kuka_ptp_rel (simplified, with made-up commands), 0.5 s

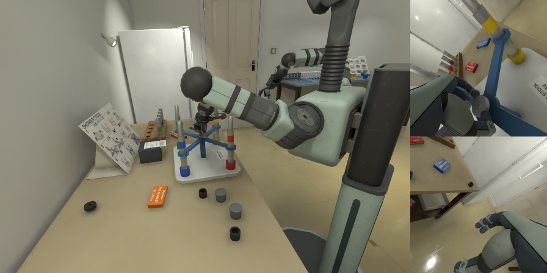R joints 157 53 39 119 67 0 -20, 475 -321 223, -1 0 -100, 97 -26 -1, 64, tips 12 0 105, 20 77 105, 5 77 106, -9 34 55. L joints 130 42 48 115 39 9 -42, 524 160 136, 4 -2 -100, -93 37 -5, 16, tips 14 -19 90, 14 -57 92, 5 -38 54, -9 -35 48. Torso joints 594. Base. Camera -149 755 521, 68 -62 -40, -69 -72 -5

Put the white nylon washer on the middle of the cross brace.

R: GRIP(64.7)
L: PTP_REL {A1 -0.52, A2 -0.11, A3 -0.23, A4 0.03, A5 -0.45, A6 0.56, A7 -0.12}
L: GRIP(13.0)
L: SET_thumb({thumb_x 0.5, thumb_y 0.8, thumb_z 1.0})
L: SET_index({index_x -0.5, index_y -2.8, index_z 1.7})
